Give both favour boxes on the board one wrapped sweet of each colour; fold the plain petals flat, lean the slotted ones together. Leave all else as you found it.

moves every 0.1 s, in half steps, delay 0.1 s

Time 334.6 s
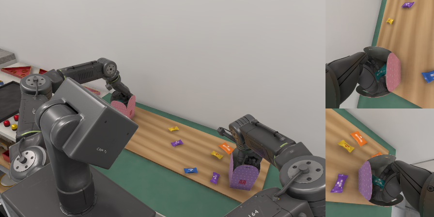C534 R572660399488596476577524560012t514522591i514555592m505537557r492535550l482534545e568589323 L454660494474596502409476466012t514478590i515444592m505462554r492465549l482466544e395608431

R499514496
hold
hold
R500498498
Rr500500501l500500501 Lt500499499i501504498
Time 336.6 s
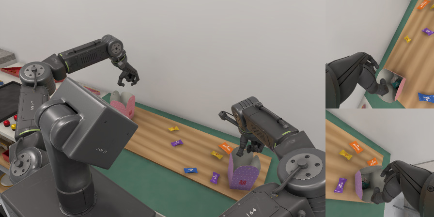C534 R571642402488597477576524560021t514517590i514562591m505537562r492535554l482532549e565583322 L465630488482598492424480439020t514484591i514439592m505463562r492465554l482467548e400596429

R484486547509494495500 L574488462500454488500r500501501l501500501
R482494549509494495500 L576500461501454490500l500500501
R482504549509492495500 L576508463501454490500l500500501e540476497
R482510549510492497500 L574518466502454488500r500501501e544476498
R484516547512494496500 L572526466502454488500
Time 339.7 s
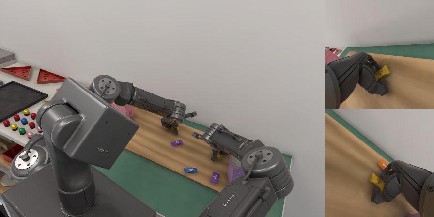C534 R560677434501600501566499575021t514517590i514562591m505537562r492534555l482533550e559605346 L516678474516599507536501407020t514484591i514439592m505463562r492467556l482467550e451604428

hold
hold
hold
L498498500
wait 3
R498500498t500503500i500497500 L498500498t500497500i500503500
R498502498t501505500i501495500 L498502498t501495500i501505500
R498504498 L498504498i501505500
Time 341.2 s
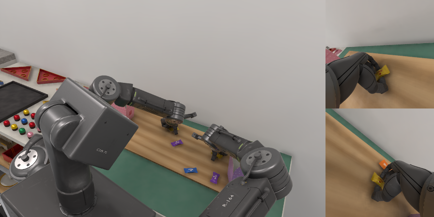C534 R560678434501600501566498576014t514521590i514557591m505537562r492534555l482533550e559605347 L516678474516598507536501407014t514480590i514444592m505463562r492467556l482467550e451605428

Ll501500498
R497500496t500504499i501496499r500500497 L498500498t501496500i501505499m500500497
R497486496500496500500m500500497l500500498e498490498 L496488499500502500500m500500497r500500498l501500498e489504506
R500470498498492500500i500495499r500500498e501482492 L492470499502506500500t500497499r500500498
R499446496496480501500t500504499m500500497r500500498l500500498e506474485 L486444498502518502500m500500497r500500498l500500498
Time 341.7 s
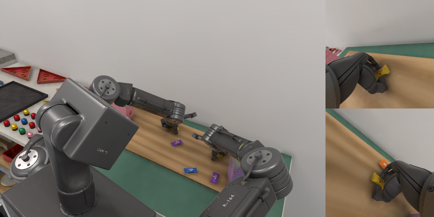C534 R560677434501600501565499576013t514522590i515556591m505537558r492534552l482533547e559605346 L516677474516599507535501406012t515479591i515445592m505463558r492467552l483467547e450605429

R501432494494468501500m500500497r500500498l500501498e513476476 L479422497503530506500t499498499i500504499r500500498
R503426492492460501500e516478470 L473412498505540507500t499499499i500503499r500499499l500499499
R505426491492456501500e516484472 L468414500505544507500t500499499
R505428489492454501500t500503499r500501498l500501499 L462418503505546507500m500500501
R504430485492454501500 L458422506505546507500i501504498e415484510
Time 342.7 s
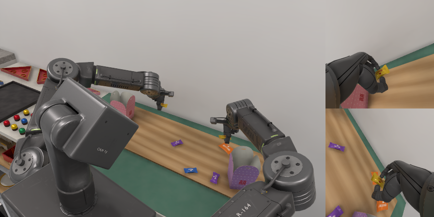C534 R562649428503600491511509599012t514522590i514556592m505537555r492535548l482535544e565597335 L500646477511599507477509403012t515479591i515444592m505463557r492466550l482466545e419592431

R518446457491454495500 L429456526509544505500
R522454453491454495500 L425464528508544503500i500505498
R523460446491454495500 L423472529508546503500t500498499m500500499r499499499e420526489
R526470442493454495500 L421480531510546503500t500497499i501505498l500500499e425526486
R526478438493454495500 L420486533510544503500m500499498
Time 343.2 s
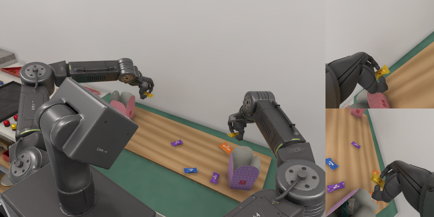C534 R567639419510599487477515596012t514522590i514556592m505537555r492535548l482535544e569597329 L484638484511599510446514417012t515479591i514445592m505463556r492465550l482466545e399596429

R528488436493454495500 L420492533510544501500r500499498l500499499
R528496436493454493500e516506468 L422500535510544501500
R530508435493454493500e513500464 L422508535510546501500
R526516440495456493500e512496466 L426514534510544501500
R521524449495464495500e510502472 L437520527508536499500
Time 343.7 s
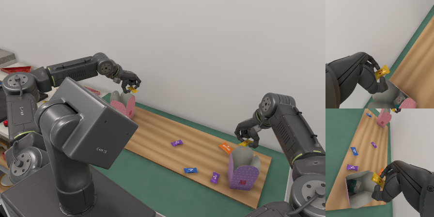C534 R573637406520597488447521582012t514522590i514556592m505537555r492535548l482535544e573598321 L467638492514598512422519441013t515479591i515444592m505462555r492464548l482465544e386604426

R517524461497474496500e507504481 L454522520506526499500
R511518476498486498500e503502492 L473518512
L488508504
Lt499498499
Lt499499499i500504499m500501501r500500501l500501500
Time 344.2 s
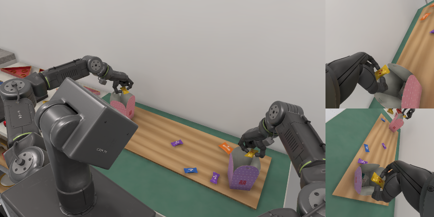C534 R576641400523597489436524573012t514522590i514556592m505537555r492535548l482535544e574598316 L460641496517598513414521453013t515479591i515444592m505462555r492464548l482465544e382609425

Ll500501501
Lm500501502r500501502
hold
L501498496
L501498496500502500500
hold
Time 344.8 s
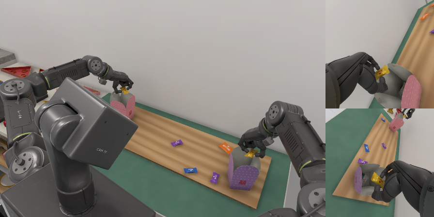C534 R576641400523597489436524573012t514522590i514556592m505537555r492535548l482535544e574598316 L460641495516598513414521453012t514479591i514444592m505463557r492465550l482466545e382609425

hold
hold
R499530496 L501528496
R499560496 L501560496502500500500
R500586498 L499586496
R500590498 L500590498
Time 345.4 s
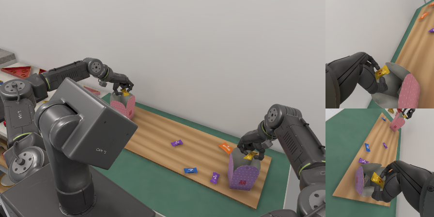C534 R576645399523597489436524573012t514522590i514556592m505537555r492535548l482535544e575600316 L460645495517598513414521454012t514479591i514444592m505463557r492465550l482466545e382610425

R498578498500498498500e506530501 L499576496
R497556496e503516504 L499556496
R497530496e501508504 L499530496502500502500
R499512496
hold
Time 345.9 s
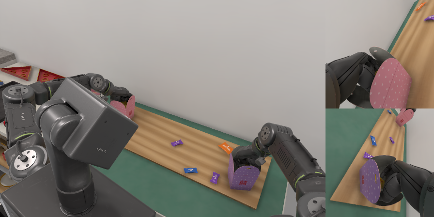C534 R576661400524596489435525572012t514522590i514556592m505537555r492535548l482535544e576606316 L460661495517598514414521454012t514479591i514444592m505463557r492465550l482466545e381615426

L500498498500500500500
L500498498
hold
Rt500502499i501496499r500501500 Li501503499l500500501
R500496498t500501500i500499500r500501500 Lt500499500i500501500l500500501
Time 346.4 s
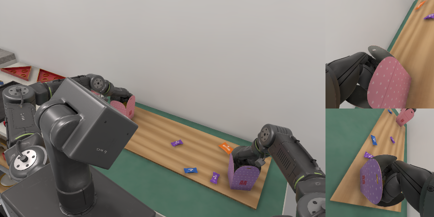C534 R576661399524596489435525572012t514522590i514556592m505537555r492535548l482535544e577606316 L460661495516598514414521454012t514479591i514444592m505463557r492465550l482466545e382615426

R500494498t500499500i500501500r500499500 L501494496t500501500i500499500l500500499
R500490498t500498500i500501500r500499500 L500490498t500502500i500499500l500500499
R500484498t500498500i500502500 L500484498t500503500i500498500
R500466498t500497500i500502500 L500472498t500503500i500498500
R498444500t499496500i499504500 L499458496t499504500i499496500
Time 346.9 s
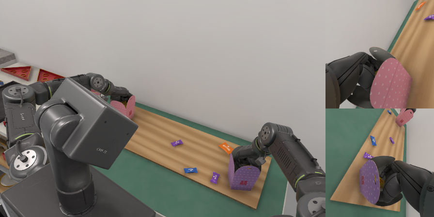C534 R576659400524596489435525572015t514520591i514558592m505537555r492534549l482535544e576606316 L460660495516598514414521454016t514481591i514442593m505463557r492465550l481466545e382615426

R487420510t499497500m500500503r500500502l500500501 L499440496t499502500i499496499m500500502r500500502l501501502e504476499
R471410524500502502500m500500505 L499426494t500501500m500500504l501501503
R446428548503504506500m500500505r500501504l501498503e474466548 L494420487500502500500m500500505
R425460569505508509500m500500505r500500503l500499503e470478563 L486424474498506502500t500499500r500500502l500500503
R411490585508510511500r500500503e468494573 L476444455497514505500
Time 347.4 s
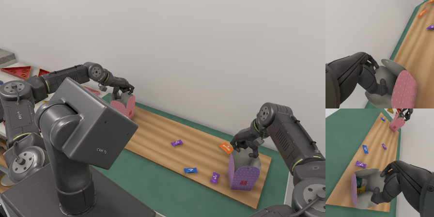C534 R570644405522597489436523573021t514517591i514562592m505537559r492535551l482534546e574600319 L460646494516598514413521455020t514484591i514438592m505464561r492465552l482467548e381611425

R407508587508512511500l500500501e464502578 L468466440495520507500r500500502
R407518587508512513500m500500501r500500502l500500501e462510578 L462492430493526509500
R407524587508512513500r500499502l501499502e458514578 L462510426491528511500r500500501
R407530587510512513500r500500501e456520577 L464528430491528511500l501500501
R409536587510512513500r500500501l500500501e452526577 L467542436493528511500r500501501
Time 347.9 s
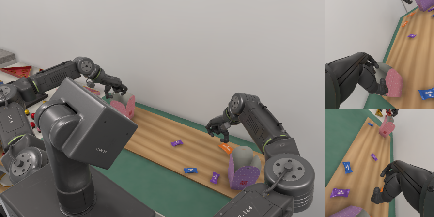C534 R550646425513599492441514579020t513517591i514562592m505537562r492534555l482533549e566599335 L452642481512599508406514468020t513483591i514438592m505464562r492466554l482467549e374612420

R411540585510514513500l500500501e449530573 L472556445493528511500
R411544585510514513500e443534574 L477564453493528511500
R412550583510514511500 L483572462493528511500
R418556578510512511500 L488572471495528511500
R434556561509510509500 L493566481497522510500
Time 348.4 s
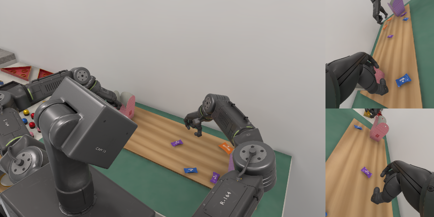C534 R530655444504600497448504585020t513517591i514562592m505537562r492534555l482533550e554605351 L447655471505600502401505488019t513483591i514438592m505464562r492466555l482467550e369617417

R455552540509508507500 L496552488499516506500
R476534519 L499530494499508504500
hold
R498504500
hold
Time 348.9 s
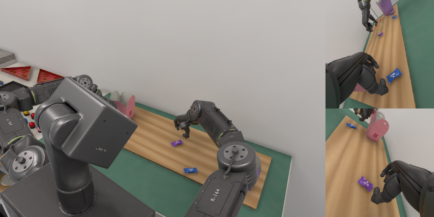C534 R523664452500600501452499588020t513517591i514562592m505537562r492534555l482533550e548612358 L446664469501600500400501497019t513483591i514438592m505464562r492466555l482467550e370618418

hold
R497522494500502500500 L501520492
R493544493500504500500 L502542488
R489562491500506500500e497522506 L504560483500502500500
R487562492500506500500e495520507 L502562484
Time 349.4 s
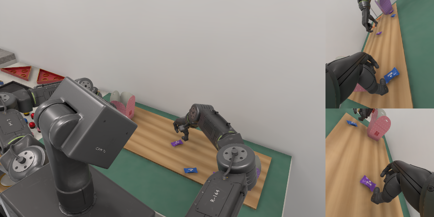C534 R521670451500600501453499589020t513517591i514562592m505537562r492534555l482533550e548615359 L446670468501600500400501497019t513483591i514438592m505464562r492466555l482467550e370619418

R489550493 L502550486
R493536493 L500536488
R497520494
hold
L500500498
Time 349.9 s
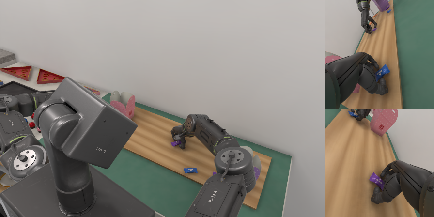C534 R520678451500600501455499589020t513517591i514562592m505537562r492534555l482533550e547617359 L446677466501600500400501498019t513483591i514438592m505464562r492466555l482467550e370620418

hold
Ri500500499
Rt501503500i501497500 Lt501497500i501503500
R500500498t501505500i501495500 L501500496t501495500i501505500
R500502498 L501502496i501505500
R499504496i500495500 L501504496i500505500
R499504496t500502500i500495500 Lt500499500i500505500
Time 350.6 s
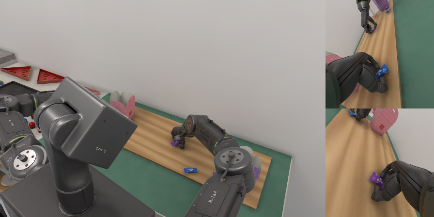C534 R520678451500600501455499589015t514521591i514559592m505537562r492534555l482533550e547618359 L446678466501600500400501498014t514479591i514442592m505464562r492466555l482467550e370620418

L500504498t500502499i500501499
Rt499499499i500498499 Lt500499499i500503499m500500499r500500498l500500498
Rt500501499i501496499m500500498r500500498l500500498 Lt500498499m500500497
R501504496t500502499m500500497l501500498 Lt500497499i500504499r500500497
Rt501503499i501496499r500500497 Lt500497499m500500497l500500498
R501500496t501503499i501496499m500500497l501500498 L500500498i500505499m500500497r500500498
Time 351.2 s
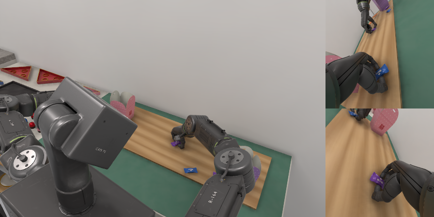C534 R520678451500600501455499589013t514521590i515557591m505537561r492534554l482533549e547618359 L446678466501600500400501498012t514479590i514443591m505463559r492466553l482467548e370620418

R503488494i500495499m500500497r500500498l500500498 L500490498r500500498l501500498
R507470491r499500498l500500498 L500476498m500500497r500500498l501499498
R521438479t500503499m500500497r499500498l500500498 L500450500
R537412463e538448465 L502428500t500497500i501504499r500499498l500500498
R556400448502500500500m500500498r500500498l500501499e551438447 L502412502
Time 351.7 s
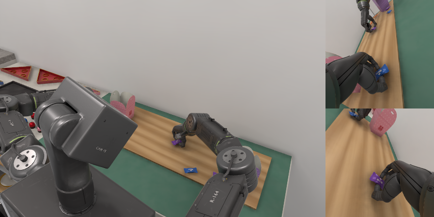C534 R521674450500600501455499589012t515522590i514556591m505537557r492534551l482533546e549615358 L446675467501600500400501498011t514478590i514444591m505463555r492466551l483466546e370620418

R566404437504498501500e558444438 L503408504
R573414432506496503500 L503408510501496504500
R577422427508494503500 L506410515503494506500
R582428422508494503500m500501499r500501499l500501499 L509412521504488512500t500497498m500499499r500499499l500499500
R586434420511492505500e558492409 L512414527504484516500e531456520
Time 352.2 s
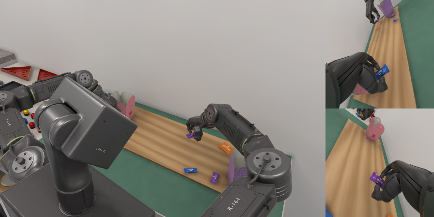C534 R535655437499600505454495588012t515522590i514556591m505537555r492534549l482534545e562604343 L447656469500600501400500496011t514478591i515444591m505463555r492466549l482467544e371616418

R588440417511492505500 L513418535504482518500
R590444417511492505500 L516426544506482517500
R591450415508492503500 L520440558507480519500
R593458415509492505500e535514413 L523456567505480520500
R595470412511492505500 L524480575505480520500
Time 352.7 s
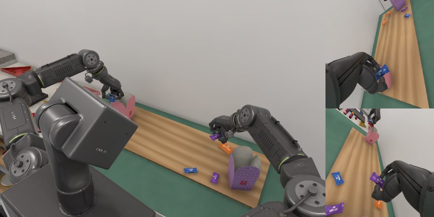C534 R553642421496599513449487585012t515523590i514556591m505538554r492535549l482535544e574604322 L449639478488599503402488484012t514478590i515444592m505462554r492465548l482466544e380607423

R593482415511494505500 L524504575504480518500
R575506429508494503500 L520522562504484516500
R552522449 L514528543504488512500
R527524472502496502500 L507524521
hold
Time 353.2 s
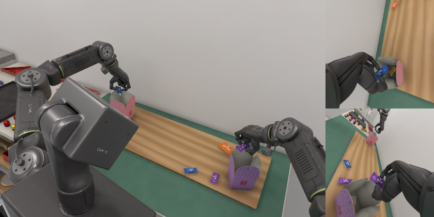C534 R571640405493598519446480582012t515523590i514556591m505538554r492535549l482535544e579609306 L454639492475597502407477471012t514478590i515444592m505462554r492465548l482466544e396601430

R501504496500500500500
hold
hold
R500528498 L500528498
R498556498e502520502 L498558498e497516505
